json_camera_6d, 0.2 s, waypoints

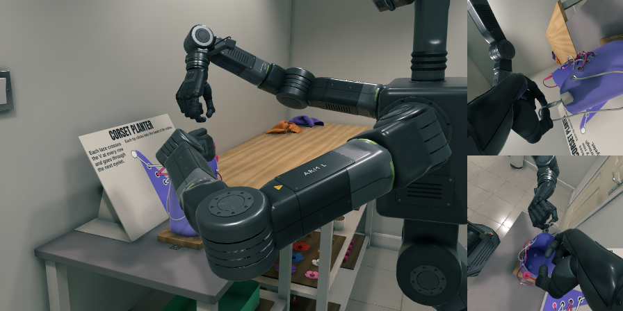R -71 -90 1154, 28 91 31, -42 41 -81, 6, tips 18 32 106, 18 63 108, 6 43 74, -10 41 66, -22 39 60. L -119 -1 1057, -54 3 84, -83 16 -54, 0, tips 17 -36 105, 19 -53 107, 7 -45 63, -10 -42 56, -22 -41 51. Base. Camera 500, 1 -97 -25
{"right": {"position": [-0.071, -0.090, 1.154], "rotation": [0.866, -0.096, -0.491, -0.417, 0.406, -0.813], "gripper": 0.006, "thumb": [0.018, 0.032, 0.106], "index": [0.018, 0.063, 0.108], "middle": [0.006, 0.043, 0.074], "ring": [-0.010, 0.041, 0.066], "little": [-0.022, 0.039, 0.060]}, "left": {"position": [-0.119, -0.001, 1.057], "rotation": [0.150, 0.987, 0.062, -0.828, 0.160, -0.537], "gripper": 0.000, "thumb": [0.017, -0.036, 0.105], "index": [0.019, -0.053, 0.107], "middle": [0.007, -0.045, 0.063], "ring": [-0.010, -0.042, 0.056], "little": [-0.022, -0.041, 0.051]}, "base": [0.000, 0.000, 0.000]}

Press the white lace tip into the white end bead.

{"right": {"position": [-0.071, -0.091, 1.154], "rotation": [0.866, -0.096, -0.491, -0.417, 0.406, -0.813], "gripper": 0.006, "thumb": [0.018, 0.032, 0.106], "index": [0.018, 0.062, 0.108], "middle": [0.006, 0.044, 0.073], "ring": [-0.010, 0.041, 0.066], "little": [-0.021, 0.039, 0.060]}, "left": {"position": [-0.119, 0.000, 1.057], "rotation": [0.150, 0.987, 0.061, -0.828, 0.159, -0.537], "gripper": 0.000, "thumb": [0.020, -0.055, 0.094], "index": [0.023, -0.035, 0.094], "middle": [0.007, -0.045, 0.064], "ring": [-0.010, -0.042, 0.057], "little": [-0.021, -0.040, 0.052]}, "base": [0.000, 0.000, 0.000]}
